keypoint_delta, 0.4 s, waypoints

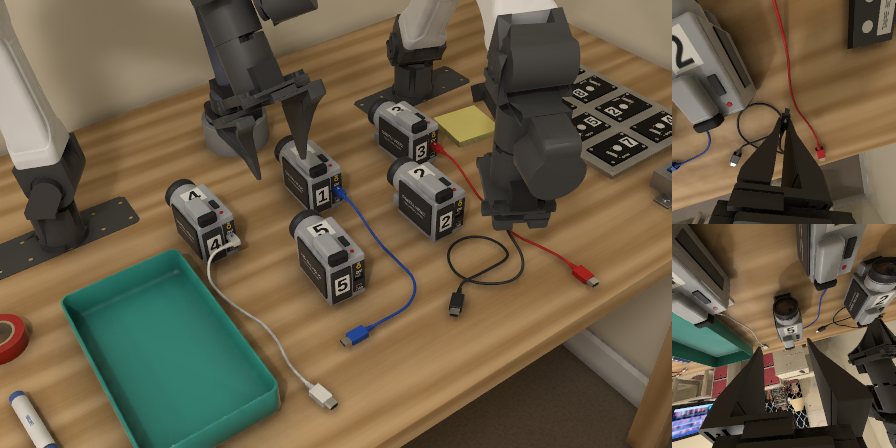R -93 522 712, 33 84 -42, 85 -8 51, 58. L 180 601 706, 3 100 8, 100 -3 1, 9. Camera 656, -3 66 75, 100 5 0

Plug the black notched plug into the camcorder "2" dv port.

R554508538507489487509485483 L515499513476500509498498494
